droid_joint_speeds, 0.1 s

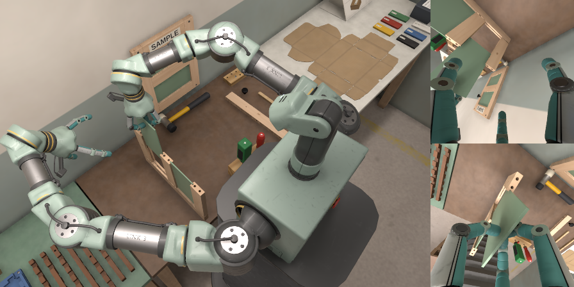R joints 112 -3 -113 65 -89 96 -52, 546 57 363, -1 -2 -100, -11 -99 2, 1, tips 0 -11 132, 5 5 132, -5 5 132. L joints 87 37 -74 54 -98 104 52, 638 224 361, 4 -61 -79, 40 74 -55, 142, tips 0 82 147, 72 -42 146, -72 -42 146. Torso joints 491. Base. Camera -59 376 1233, 37 -39 -84, -76 -65 -3

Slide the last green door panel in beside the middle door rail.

[-0.26, 0.00, -0.06, 0.09, -0.12, -0.27, 0.22, 0.98, 0.000, 0.000, 0.000, 0.000, 0.000, 0.000, 0.000, 0.000, 0.000, 0.00, 0.00, 0.00, 0.00, 0.00, 0.00, 0.00, 0.00, 0.000, 0.000, 0.000, 0.000, 0.000, 0.000, 0.000, 0.000, 0.000, 0.000, 0.000, 0.000, 0.00]
